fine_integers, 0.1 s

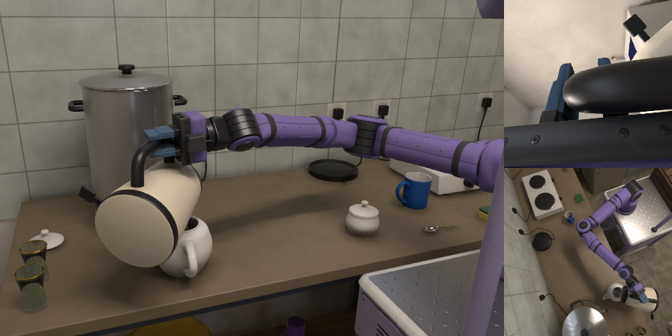R 539 648 339, -13 99 -2, 1 -2 -100, 23. Camera -310 763 611, 87 -33 -36, -35 -94 2
53928,64755,33867,-15910,-1164,960,2306

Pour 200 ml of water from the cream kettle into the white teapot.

54075,64716,34124,-15751,-1032,1047,35
